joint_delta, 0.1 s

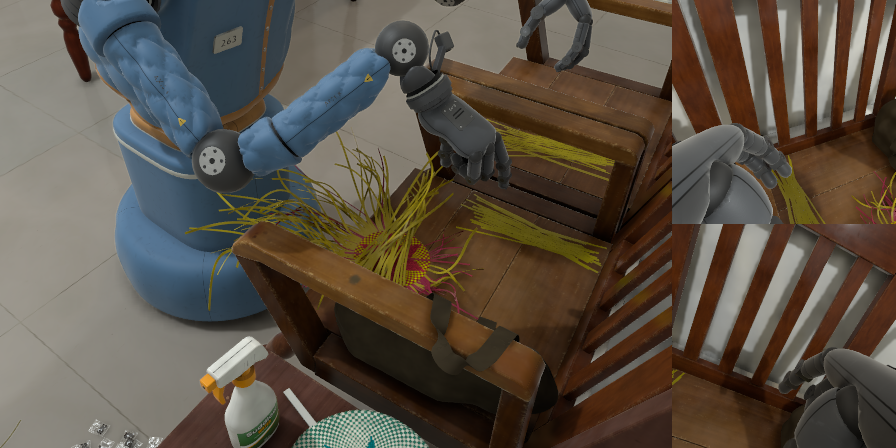R joints 78 10 -43 94 20 -93 54, 727 -44 294, 6 18 -98, 99 -9 4, 54, tips 17 -1 124, 28 96 125, 6 44 75, -13 40 66. L joints 75 34 -16 94 61 -100 45, 690 252 355, -20 -52 -83, -96 -6 27, 60, tips 17 -9 124, 27 -85 125, 6 -85 125, -16 -85 121. Torso joints 61. Camera 991 -699 859, -45 55 -71, 78 63 0

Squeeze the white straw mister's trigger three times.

R483560540581531460566497t500503500i500496500m500500500r500500500 L500500500500500500500499t500500500i500500500m500500500r500500500
